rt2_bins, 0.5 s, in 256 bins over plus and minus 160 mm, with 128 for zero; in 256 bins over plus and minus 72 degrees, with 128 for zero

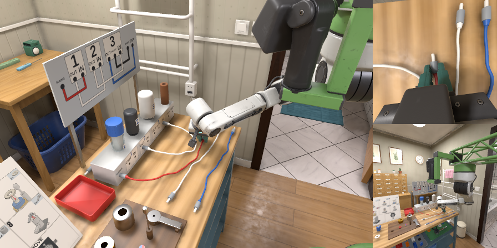R 724 -187 19, 6 -46 -89, -99 -12 0, 15. Base. Camera 466 644 712, 30 -75 -58, -93 -37 0

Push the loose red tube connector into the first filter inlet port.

0 130 132 138 128 128 131 255 128 128 128
